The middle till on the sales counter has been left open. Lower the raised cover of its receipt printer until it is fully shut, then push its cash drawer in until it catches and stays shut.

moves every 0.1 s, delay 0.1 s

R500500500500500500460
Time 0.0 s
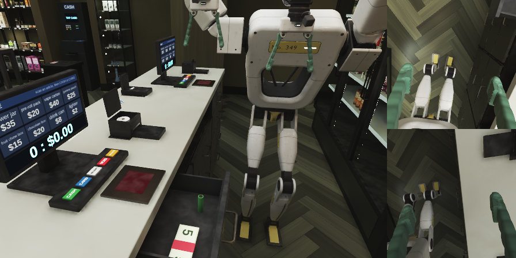C526 R511532499500600500402500518124e488454571 L585548466500600500402500518124e659460481

R494503497499500500460
R484508492498499500460
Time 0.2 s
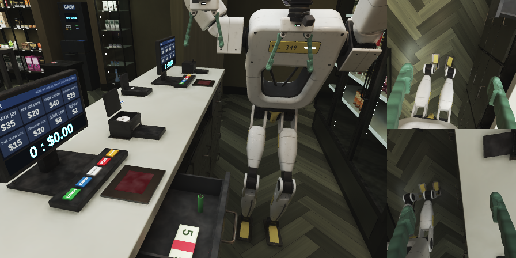C526 R511532499500600500402500518124e488454571 L585548466500600500402500518124e659460481

R471512486496499501500
R459514481495499502460
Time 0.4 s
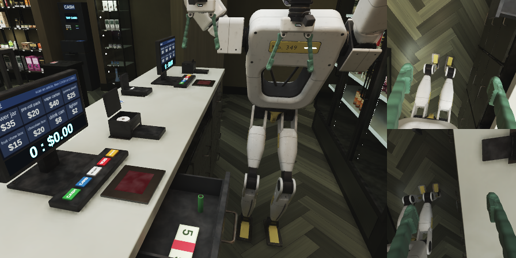C526 R507534497500600498402500518108e486455571 L585548466500600500402500519124e659460481

R452513479494499502460
R449510480493498502460e492507504
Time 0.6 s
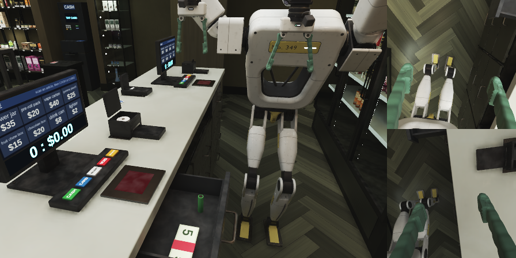C526 R497537493499600494401500517084e483458570 L585548466500600500402500519124e659460481

R447507482493498502460e495505506
R447505484493499502460
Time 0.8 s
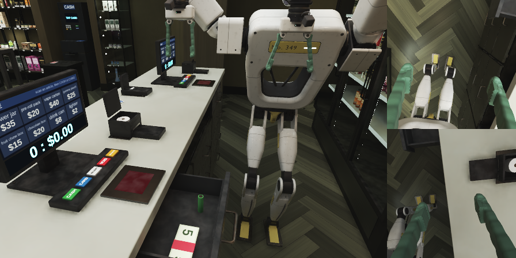C526 R486539488499599490401500515070e481460571 L585548466500600500402500519124e659460481

R446507486493499503460
R444509489493498503460
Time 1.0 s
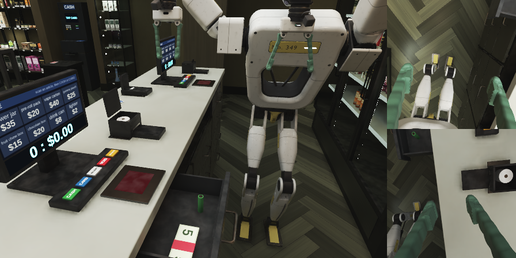C526 R475540485498599485401500515042e479462571 L585548466500600500402500519124e659460481

R444510492493498503465
R444511496493499503500
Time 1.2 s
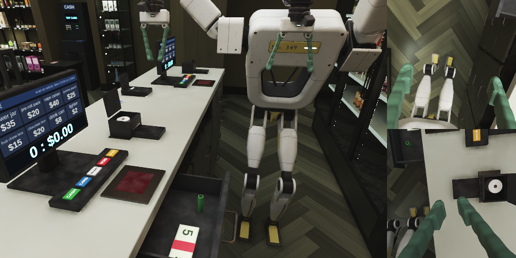C526 R462543483497598480401500513014e475465572 L585548466500600500402500519124e659460481

R445513499493499502500
R447516502493499502500
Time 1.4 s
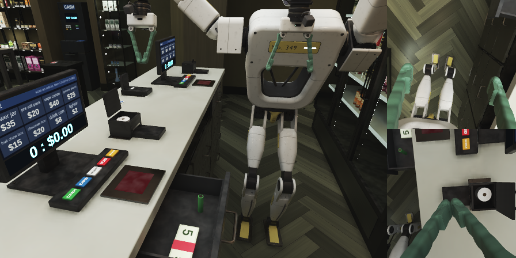C526 R451545482497597475401499512000e472469573 L585548466500600500402500519124e659460481

R448519505493499503500
R448522507493498503500
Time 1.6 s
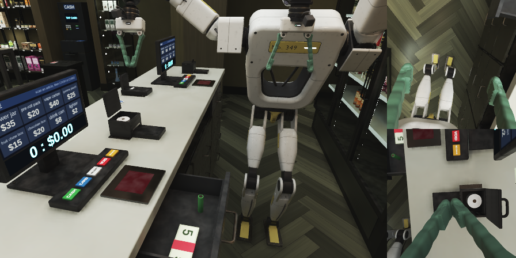C526 R439549482496595470401499511000e468474575 L585548466500600500402500519124e659460481

R450524510493498502500
R452526512493499502500e487527515
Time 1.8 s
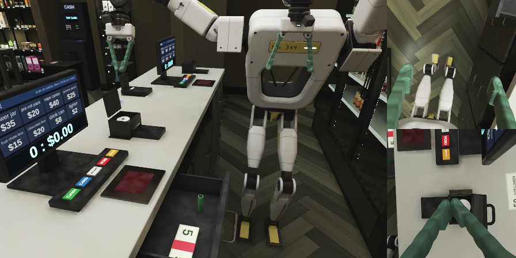C526 R428554484496594466400499509000e464480578 L585548466500600500402500519124e659460481

R454529514493499503500
R457531516493499503500
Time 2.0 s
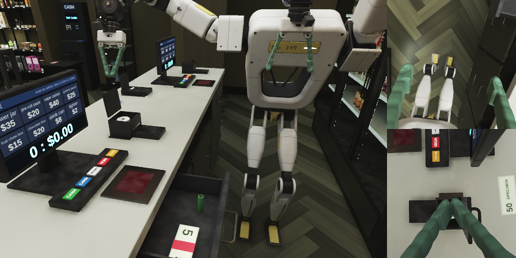C526 R418560487495592461400498508000e461486580 L585548466500600500402500519124e659460481

R460533517493499502500
R462534519493499502500
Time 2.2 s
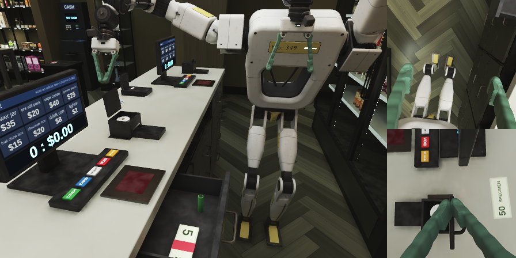C526 R409567490494590456400497507000e458493584 L585548466500600500402500519124e659460481

R468532518494499502500
R477528515495499502500
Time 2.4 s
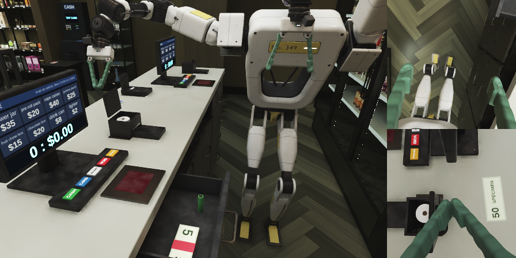C526 R401575495494587451400497506000e456500587 L585548466500600500402500519124e659460481

R489520510495499502500
R499511505496499502500
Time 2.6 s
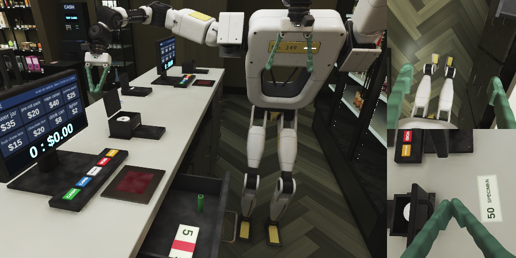C526 R397580497494585448400496506000e455505590 L585548466500600500402500519124e659460481

R512503501
R523498496
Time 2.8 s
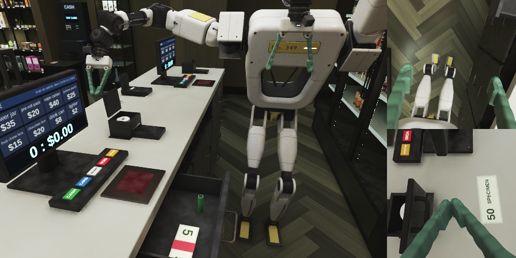C526 R397582498494584446400495505000e456506593 L585548466500600500402500519124e659460481

R531495493
R535495492500500500500
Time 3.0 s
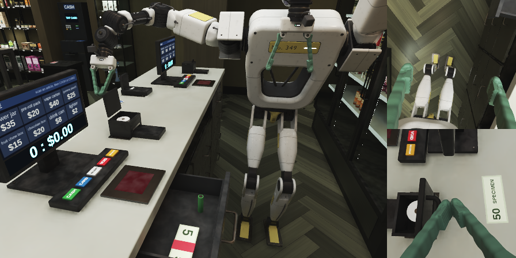C526 R403581497493584445400495505000e457506596 L585548466500600500402500519124e659460481

R536498492
R536500492
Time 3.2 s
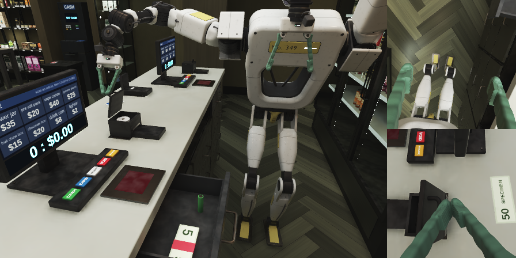C526 R411580495493584446400495505000e458504599 L585548466500600500402500519124e659460481

R535504492
R534510492
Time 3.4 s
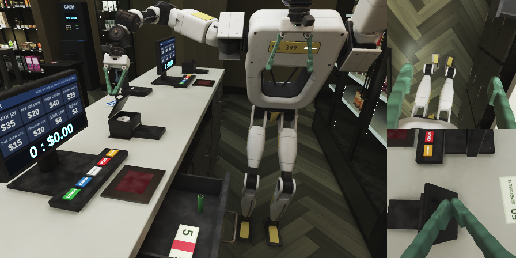C526 R418581494492584446400494505000e459504601 L585548466500600500402500519124e659460481

R530515493
R525519494
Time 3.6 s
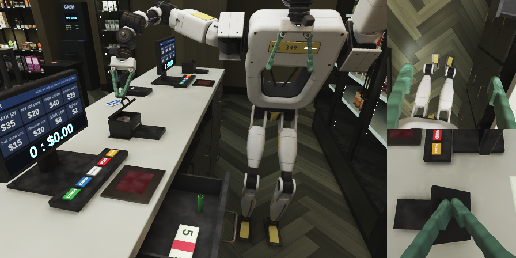C526 R426583492493584446400495505000e460504602 L585548466500600500402500519124e659460481

R519520495
R514518496
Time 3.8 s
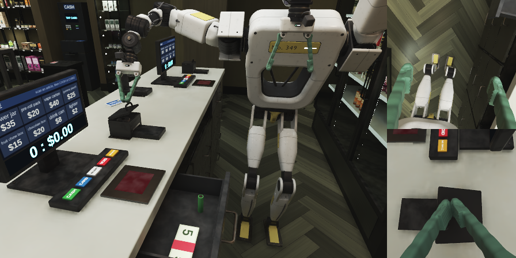C526 R431587491493584446400495505000e460505603 L585548466500600500402500519124e659460481

R509516498
R505515499
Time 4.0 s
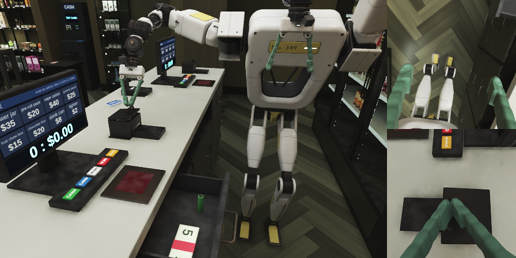C526 R433591490493584445400495505000e459506602 L585548466500600500402500519124e659460481

R502515500
R502520500
